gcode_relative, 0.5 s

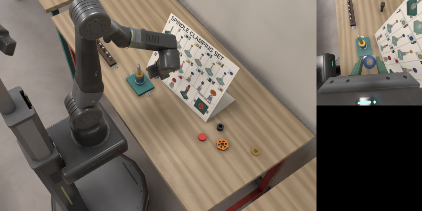R 411 21 1032, 6 51 -86, 99 -12 0, 39. Base. Camera -123 -792 2249, 31 46 -83, 83 -56 0

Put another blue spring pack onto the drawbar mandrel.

G91 G1 X-18.4 Y88.2 Z2.1 A-0.6 B0.1 C3.0 S32.7
